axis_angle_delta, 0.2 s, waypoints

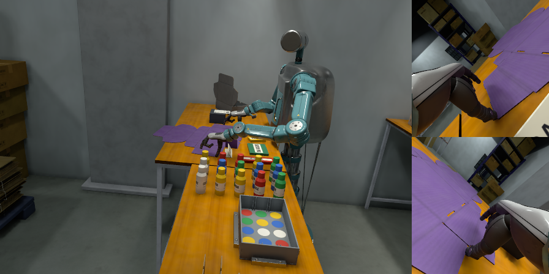R 390 -157 30, 34 -4 -94, 94 -8 34, 51, tips 13 1 124, 15 92 126, 6 44 74. L 499 307 31, 33 -7 -94, -91 23 -34, 54, tips 15 1 124, 15 -91 125, 6 -43 74. Base. Camera 419 1821 658, 6 -94 -34, -99 -9 6

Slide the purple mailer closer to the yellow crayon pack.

right position: -0.2 0.5 -0.3; rotation: 0.80 -0.03 -0.60 0.9; gripper: 5.5; thumb: 1.5 -0.3 0.0; index: 0.0 -0.1 0.0; middle: 0.0 0.0 0.0
left position: 0.0 -0.3 -0.4; rotation: -0.96 0.02 0.30 0.7; gripper: 5.2; thumb: 1.0 -0.2 0.0; index: 0.0 0.0 0.0; middle: 0.0 0.0 0.1
